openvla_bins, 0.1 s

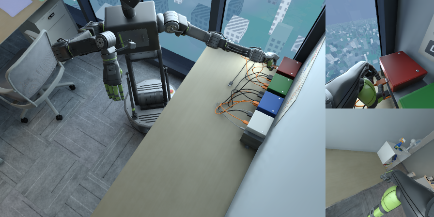R -189 -97 1184, 8 44 89, 10 89 -45, 96, tips 15 -12 123, 21 106 124, 4 106 125, -13 107 122, -28 104 102. L 678 -252 1604, 48 61 63, -54 77 -34, 4, tips 18 -33 107, 18 -59 109, 6 -45 62, -10 -42 56, -22 -42 51. Base. Camera 1526, -8 -44 -89

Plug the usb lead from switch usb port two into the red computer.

128 128 128 128 128 128 255 128 128 128 128 128 128 128 128 128 128 128 128 128 128 128 128 129 128 128 128 128 0 128 128 128 128 128 128 128 128 128 128 128 128 128 128 128 128 128 128
